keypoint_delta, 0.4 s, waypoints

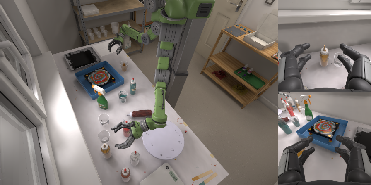R -193 867 1205, -37 42 -83, -91 0 41, 60, tips 18 -38 147, 18 38 147, -18 38 147, -18 -38 147. L -81 811 342, -90 35 -27, -29 0 96, 79, tips 19 48 146, 18 -47 147, -18 -47 146, -18 48 146. Base. Camera 1030, 4 77 63, 100 -5 0

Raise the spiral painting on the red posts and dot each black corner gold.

R500500500504500498496500502t500500500i500499500m500500501r500500500 L504471501497499511503500490t500505500i500494500m500494500r500505500 B500500500
